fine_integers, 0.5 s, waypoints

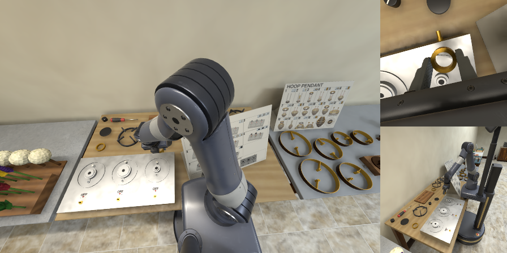R 334 283 160, 20 -4 -98, 2 -100 4, 41. Base. Camera 14 148 778, 59 -5 -81, -9 -100 0
33424,28310,15957,30883,339,3063,4082,0,0,0

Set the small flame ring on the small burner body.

25555,31267,11817,31202,46,3224,3114,-6,0,-1
